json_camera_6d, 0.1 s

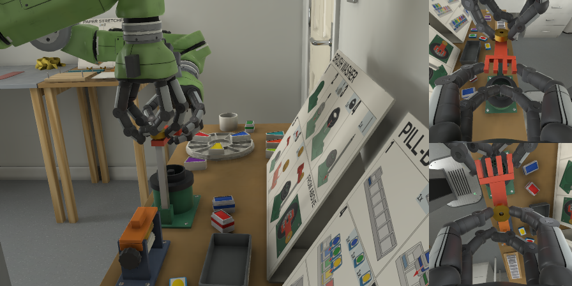R -101 -15 700, 5 94 34, 96 6 -29, 20, tips 18 -17 144, 18 19 145, -18 -8 131, -18 -13 143. L -80 -18 798, -10 76 -64, -99 0 16, 43, tips 18 29 147, 18 -30 147, -18 -7 140, -18 6 140. Base. Camera 1197, -5 -94 -34
{"right": {"position": [-0.101, -0.015, 0.700], "rotation": [0.291, -0.341, 0.894, 0.955, 0.056, -0.290], "gripper": 0.020, "thumb": [0.018, -0.017, 0.144], "index": [0.018, 0.019, 0.145], "middle": [-0.018, -0.008, 0.131], "ring": [-0.018, -0.013, 0.143]}, "left": {"position": [-0.080, -0.018, 0.798], "rotation": [-0.126, -0.646, -0.753, -0.987, 0.002, 0.163], "gripper": 0.043, "thumb": [0.018, 0.029, 0.147], "index": [0.018, -0.030, 0.147], "middle": [-0.018, -0.007, 0.140], "ring": [-0.018, 0.006, 0.140]}, "base": [0.000, 0.000, 0.000]}

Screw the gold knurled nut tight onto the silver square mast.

{"right": {"position": [-0.101, -0.015, 0.699], "rotation": [0.340, -0.332, 0.880, 0.939, 0.067, -0.337], "gripper": 0.005, "thumb": [0.018, 0.008, 0.131], "index": [0.015, -0.020, 0.121], "middle": [-0.018, -0.013, 0.131], "ring": [-0.018, 0.016, 0.125]}, "left": {"position": [-0.080, -0.017, 0.798], "rotation": [-0.126, -0.645, -0.753, -0.987, 0.003, 0.162], "gripper": 0.028, "thumb": [0.018, 0.008, 0.141], "index": [0.020, -0.001, 0.137], "middle": [-0.018, -0.004, 0.139], "ring": [-0.018, 0.004, 0.139]}, "base": [0.000, 0.000, 0.000]}
